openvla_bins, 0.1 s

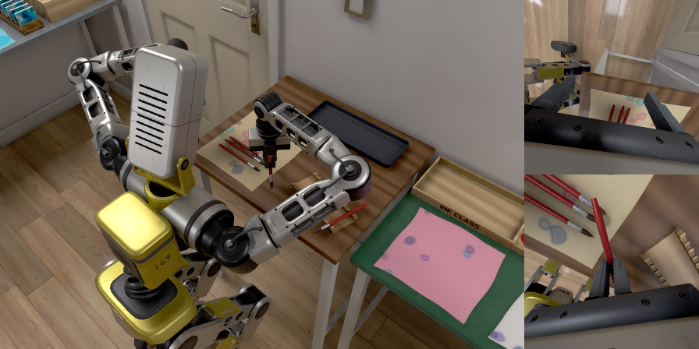R 23 -33 1262, 3 66 75, 100 -6 1, 9. L -234 -201 1377, 3 66 75, 69 -56 46, 110. Base. Camera 1004, -3 -66 -75

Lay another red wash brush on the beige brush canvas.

114 123 137 127 111 108 0 128 128 128 128 128 128 255 128 128 128
